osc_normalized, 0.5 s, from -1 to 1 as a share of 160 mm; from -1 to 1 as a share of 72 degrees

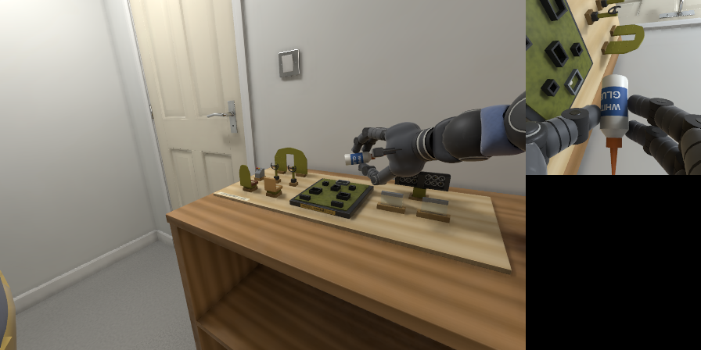R 812 -233 112, 60 73 -33, 28 20 94, 24, tips 0 -24 176, 15 24 178, -15 23 178. Base. Camera 170 -375 277, 77 56 -30, 57 -82 -7

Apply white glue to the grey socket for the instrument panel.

[-0.065, -0.230, -0.024, -0.304, -0.302, 0.226, 0.87, 0.000, 0.000, 0.000, 0.000, 0.000, 0.000, 0.000, 0.000, 0.000, 0.000, 0.000, 0.000]
